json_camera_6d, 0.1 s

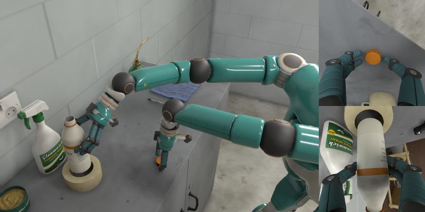R -257 114 907, -62 78 -3, 60 45 -66, 57, tips 0 -37 145, 12 38 146, -12 37 146. L 6 188 1039, -16 75 65, 0 66 -75, 50, tips 0 37 145, 12 -31 147, -12 -30 147. Camera 796, -1 -80 -60
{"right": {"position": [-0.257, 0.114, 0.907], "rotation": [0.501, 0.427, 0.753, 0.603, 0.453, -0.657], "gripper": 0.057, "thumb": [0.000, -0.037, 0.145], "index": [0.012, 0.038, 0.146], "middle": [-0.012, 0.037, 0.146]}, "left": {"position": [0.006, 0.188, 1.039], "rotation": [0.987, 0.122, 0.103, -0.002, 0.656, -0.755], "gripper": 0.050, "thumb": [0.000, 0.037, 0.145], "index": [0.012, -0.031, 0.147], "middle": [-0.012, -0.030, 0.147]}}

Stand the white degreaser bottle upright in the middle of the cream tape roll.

{"right": {"position": [-0.257, 0.113, 0.906], "rotation": [0.500, 0.427, 0.753, 0.603, 0.452, -0.657], "gripper": 0.042, "thumb": [0.000, -0.006, 0.135], "index": [0.012, 0.011, 0.140], "middle": [-0.012, 0.015, 0.141]}, "left": {"position": [0.006, 0.189, 1.039], "rotation": [0.987, 0.122, 0.103, -0.002, 0.656, -0.754], "gripper": 0.075, "thumb": [0.000, 0.054, 0.145], "index": [0.012, -0.039, 0.146], "middle": [-0.012, -0.039, 0.147]}}
